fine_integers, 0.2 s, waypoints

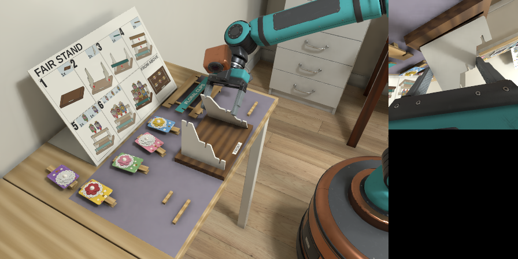R 557 416 81, -26 75 -61, -96 -16 21, 93. Base. Camera 99 1033 720, 48 -54 -69, -74 -67 0
55670,41645,8139,-18274,17148,10867,9272,0,0,0

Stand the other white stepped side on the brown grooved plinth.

55813,41025,8100,-17634,16508,11763,8295,0,-13,-2
